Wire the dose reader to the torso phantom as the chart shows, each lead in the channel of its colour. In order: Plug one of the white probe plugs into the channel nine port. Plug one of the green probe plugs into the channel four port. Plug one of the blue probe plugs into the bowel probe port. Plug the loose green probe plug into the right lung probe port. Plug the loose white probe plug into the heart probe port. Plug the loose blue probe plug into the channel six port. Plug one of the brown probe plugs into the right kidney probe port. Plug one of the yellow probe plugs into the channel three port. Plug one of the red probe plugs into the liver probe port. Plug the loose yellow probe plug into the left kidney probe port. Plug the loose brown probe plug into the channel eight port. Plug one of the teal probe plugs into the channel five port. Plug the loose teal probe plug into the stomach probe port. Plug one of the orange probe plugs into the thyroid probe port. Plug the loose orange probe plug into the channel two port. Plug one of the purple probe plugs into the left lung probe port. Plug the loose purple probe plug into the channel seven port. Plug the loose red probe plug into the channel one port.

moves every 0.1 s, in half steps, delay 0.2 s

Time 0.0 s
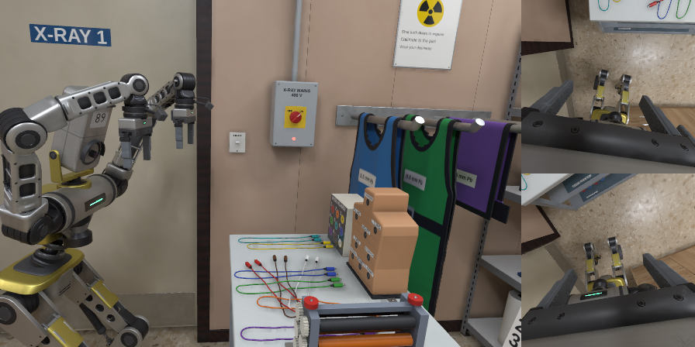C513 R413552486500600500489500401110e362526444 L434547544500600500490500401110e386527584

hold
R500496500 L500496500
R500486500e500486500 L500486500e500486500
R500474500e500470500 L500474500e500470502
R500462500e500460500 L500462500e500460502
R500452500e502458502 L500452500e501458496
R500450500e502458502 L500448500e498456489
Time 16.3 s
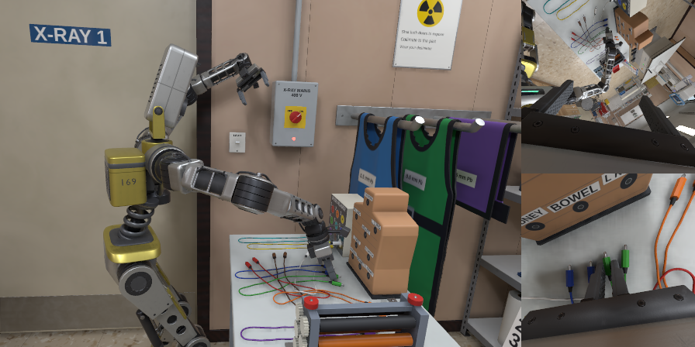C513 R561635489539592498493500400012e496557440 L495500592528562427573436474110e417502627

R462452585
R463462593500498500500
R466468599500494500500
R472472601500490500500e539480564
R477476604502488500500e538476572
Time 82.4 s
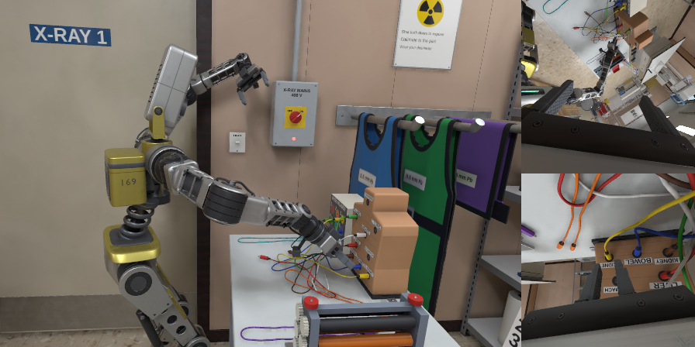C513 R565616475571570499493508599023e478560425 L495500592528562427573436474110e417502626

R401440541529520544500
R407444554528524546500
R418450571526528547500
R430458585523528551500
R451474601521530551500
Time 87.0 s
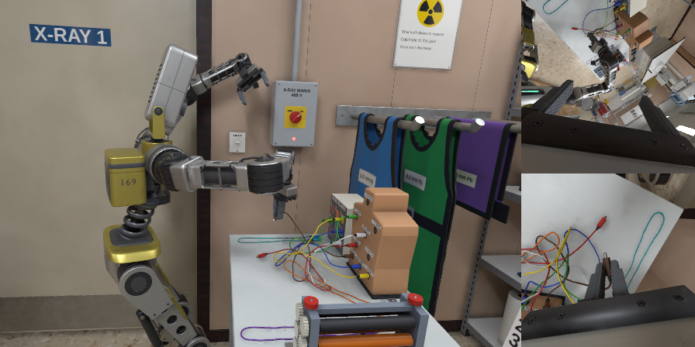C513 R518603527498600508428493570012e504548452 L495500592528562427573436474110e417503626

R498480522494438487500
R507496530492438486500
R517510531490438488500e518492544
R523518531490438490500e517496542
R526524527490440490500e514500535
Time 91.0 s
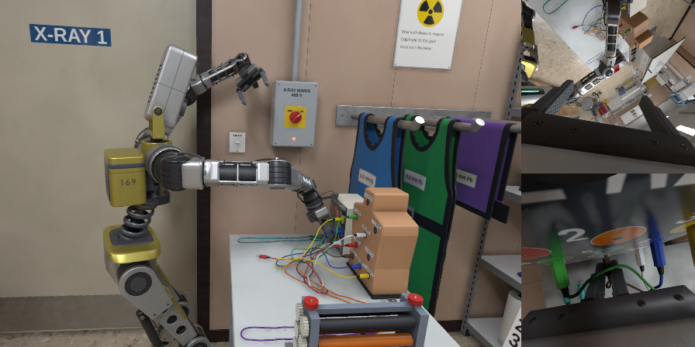C513 R573632549546588486511479403012e514559498 L494500592528562427572436474110e417503626

R508498499
R496498497
R492498497
hold
R494498499
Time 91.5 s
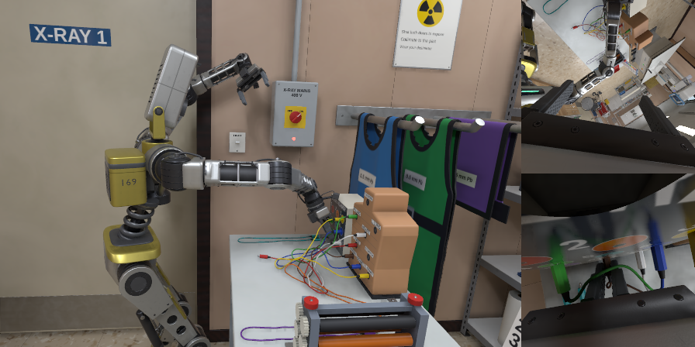C513 R573632549547587487511479403012e514559497 L495500592528562427573437474110e418503626

hold
R494498499500502502511
hold
hold
hold
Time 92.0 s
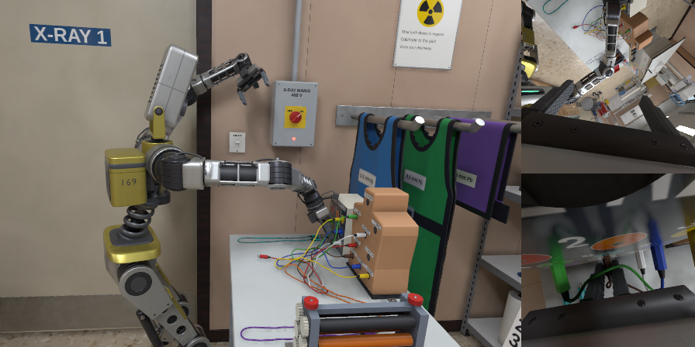C513 R573632548547587486511479403022e514559497 L495500592528562427573436474110e417503626

R496498501
R478482500
R453464502
R424454505504500501500
R407454508508500499500
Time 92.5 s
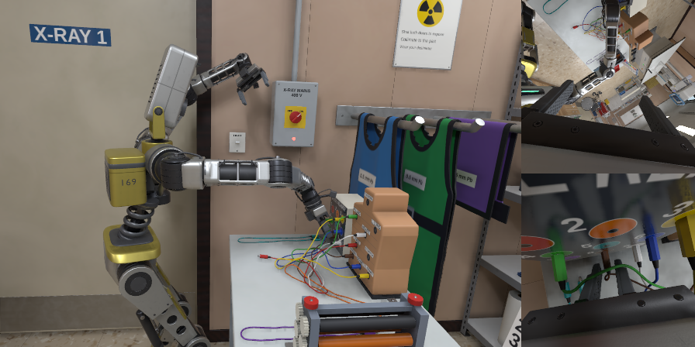C513 R567628549547587487511479403023e515555494 L495500592528562427573436474110e417503626

R415466519521502498500
R443486534533504498500
R506518544527504499500
R559546543512502500500
R557558535
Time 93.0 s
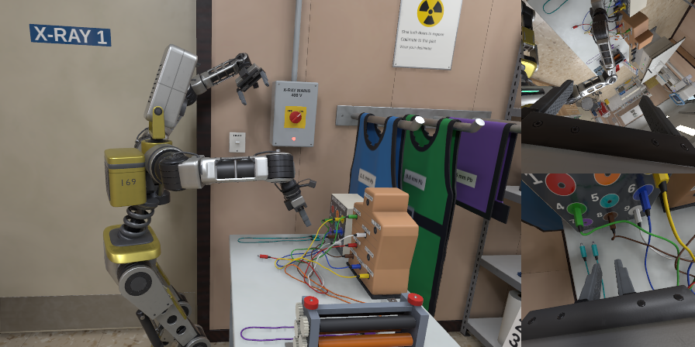C513 R552622555549587503508498400023e514552486 L494500592528562427572436474110e417503626

R529554521
R510532510
hold
hold
R500500500
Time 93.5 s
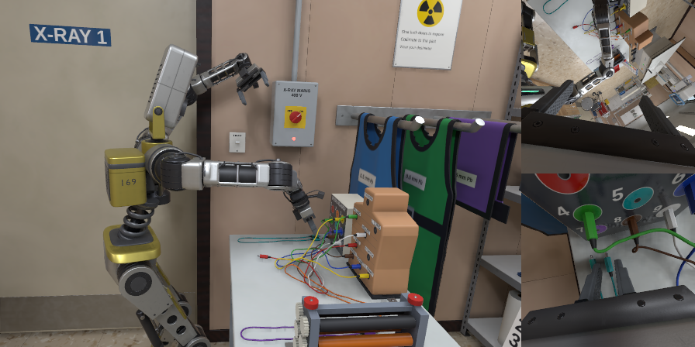C513 R560632561548588504508500400023e515559494 L495500592528562427573436474110e417503626

R499500504500498500500
R501502527502494500500
R504506547502492498500
R503518539500494498500
R501530516
R499530504
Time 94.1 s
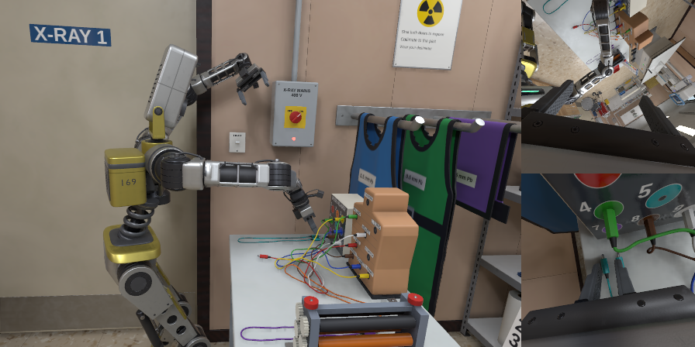C513 R561634568548587507513500401023e514561500 L495500592528562427573436474110e417503626

R500526502
R502516500
R500508500500500500478
hold
hold
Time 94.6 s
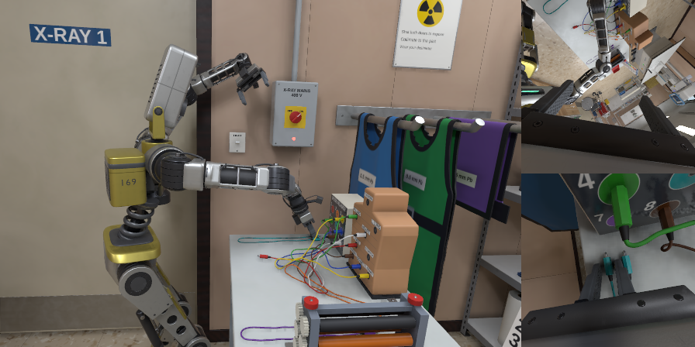C513 R561640568549587507513500401018e513564502 L495500592528562427573436474110e417503626

hold
R496500497
R475492489e503484482
R456478476e506472465
R462450454e509458439
R479426435e504450423
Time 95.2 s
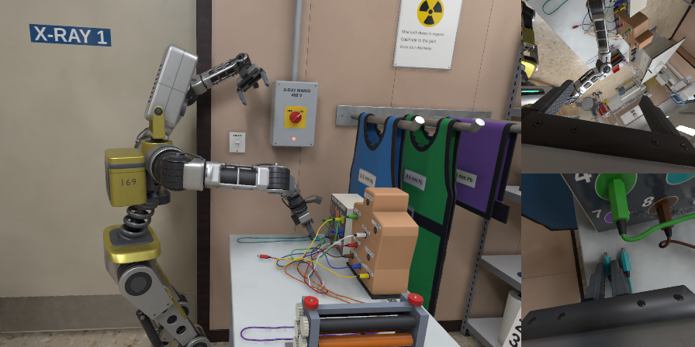C513 R557639567549587507513500401011e514561498 L495500592528562427573436474110e417502626

R500410431500502502500e498446422
R519408438500504502500
R545430451
R567460465
R566502485
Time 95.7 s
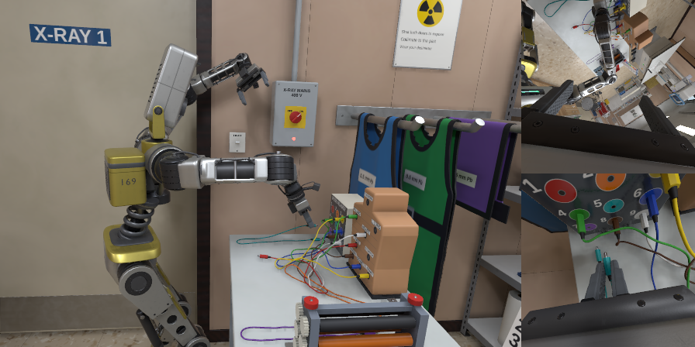C513 R556618551548587506511501401011e514549479 L495500592528562427573436474110e417502627

R551532501
R528530505
R510510502
hold
hold
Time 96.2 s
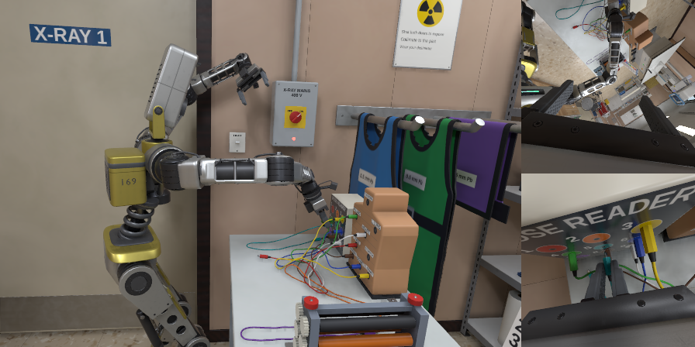C513 R569620548548587506511501401011e514552482 L495500592528562427573436474110e417502626

R504498503500502500500
R510498502
R512498502
R516498501
R522498502
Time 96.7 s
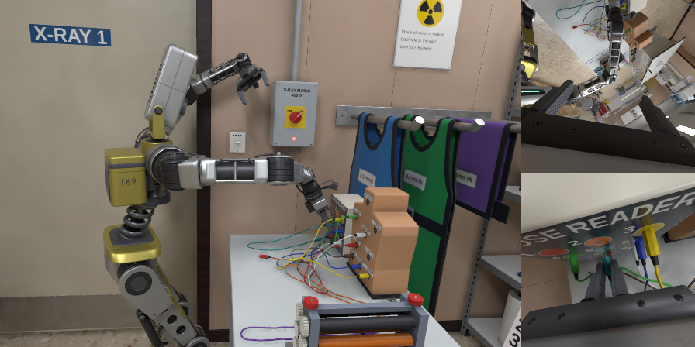C513 R570619549548587505510501401011e514552483 L495500592528562427573436474110e417502626

R526498503500500498500
R528500503
R526500503
R508500501
R496500499
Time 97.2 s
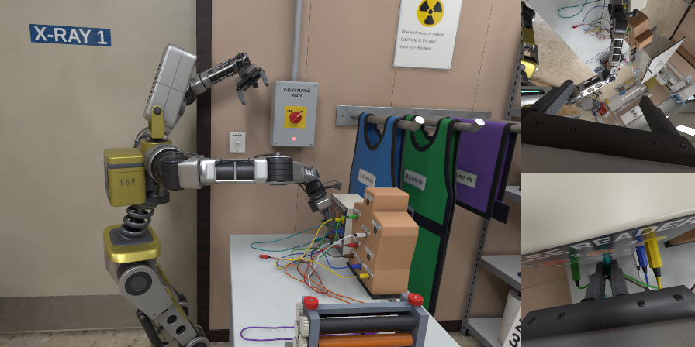C513 R573619549547588505510500401011e514553485 L494500592528562427572436474110e417502626

R492498499
hold
hold
R494498501500500502511
hold
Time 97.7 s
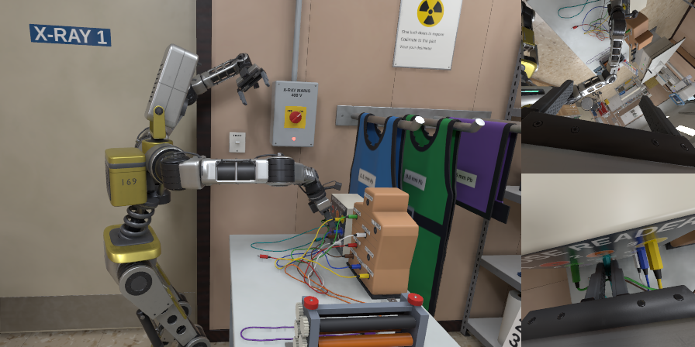C513 R573620549549587506511501401011e514553484 L495500592528562427573437474110e417502627

R496494501
R492476501
R481452503
R456436508500498500500
R430434516500496500500
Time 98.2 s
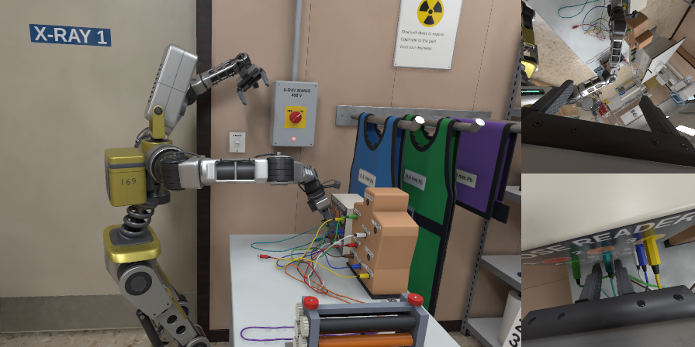C513 R571616549549587506511501401022e514550482 L495500592528562427573436474110e417502626

R416460525498490500500
R416498536498486502500e498484510
R451550536500488502500
R490586533500490500500
R524602523
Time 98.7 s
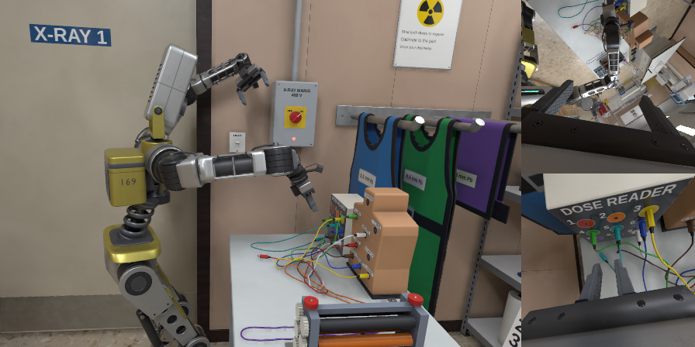C513 R552607556548587509519500402022e513545482 L495500592528562427573436474110e417502626

R542594516
R542574506
R534550502
R520526500
hold
